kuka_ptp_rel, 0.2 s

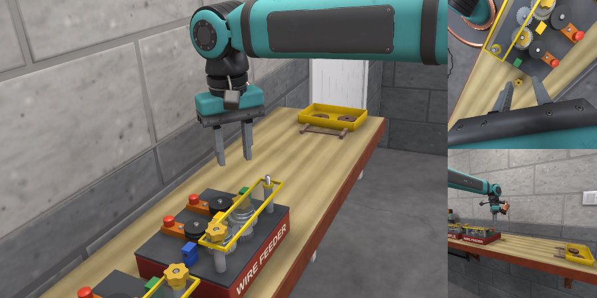R joints 14 -15 108 0 87 33, 485 -104 1017, 0 0 -100, 74 68 0, 40. Camera 177 509 1350, 43 -80 -42, -90 -43 -9

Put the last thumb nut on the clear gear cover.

PTP_REL {A1 3.32, A2 1.68, A3 2.10, A4 0.42, A5 -3.77, A6 -21.33}
